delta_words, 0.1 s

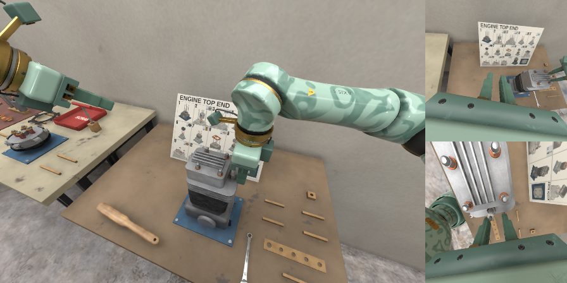R 74 318 240, -1 100 2, 34 -2 94, 26. L -235 163 312, 40 70 58, 82 0 -57, 15. Base. Head 0 41. Camera 568, 0 66 75, 100 0 0

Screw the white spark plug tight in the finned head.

R left 1 away 1 tipaway 0 L right 0 B500500500
